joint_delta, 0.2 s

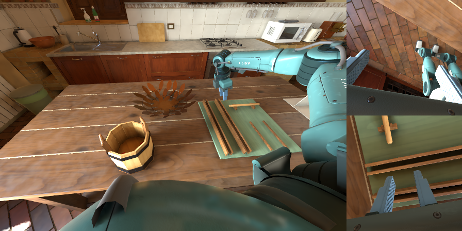R joints 107 55 -122 74 -92 86 -59, 506 -484 132, -9 -31 -95, -97 24 1, 32. L joints 2 116 21 100 120 -106 19, 341 430 378, 0 1 -100, 1 -100 -1, 110. Torso joints 478. Base. Head -21 45. Camera 105 -29 509, 66 -26 -70, -36 -93 0

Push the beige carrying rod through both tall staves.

R457504500404494459430500 B500500500 E500500
